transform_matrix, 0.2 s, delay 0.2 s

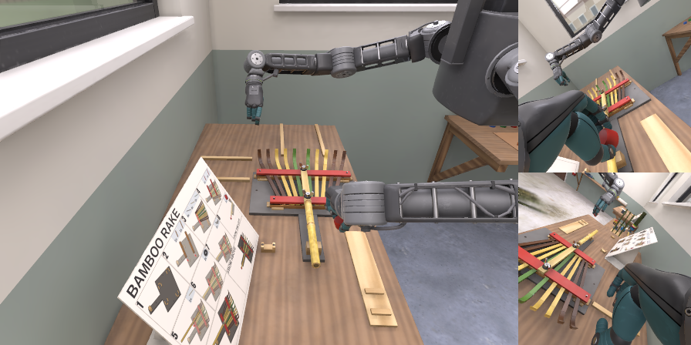R 666 -153 181, 0 0 -100, 0 100 0, 25, tips 16 19 106, 16 75 108, 6 43 74, -10 40 66. L 446 363 153, -2 -23 -97, -8 97 -22, 22, tips 15 -27 124, 24 -64 126, 6 -63 125, -10 -42 56. Base. Camera 621 937 650, 3 -84 -54, -100 -4 0
right matrix: -1.000 0.002 -0.003 0.666 0.002 1.000 -0.003 -0.153 0.003 -0.003 -1.000 0.181; gripper: 0.025; thumb: 0.016 0.019 0.106; index: 0.016 0.075 0.108; middle: 0.006 0.043 0.074; ring: -0.010 0.040 0.066
left matrix: -0.997 -0.079 -0.015 0.446 -0.073 0.971 -0.226 0.363 0.033 -0.225 -0.974 0.153; gripper: 0.022; thumb: 0.015 -0.027 0.124; index: 0.024 -0.064 0.126; middle: 0.006 -0.063 0.125; ring: -0.010 -0.042 0.056
base: 0.000 0.000 0.000

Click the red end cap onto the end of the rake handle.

right matrix: -1.000 0.002 -0.004 0.665 0.002 1.000 -0.003 -0.152 0.004 -0.003 -1.000 0.180; middle: 0.006 0.043 0.075
left matrix: -0.790 -0.546 -0.278 0.462 -0.391 0.799 -0.457 0.384 0.472 -0.252 -0.845 0.151; gripper: 0.007; thumb: 0.017 -0.048 0.117; index: 0.022 -0.052 0.121; middle: 0.006 -0.053 0.121
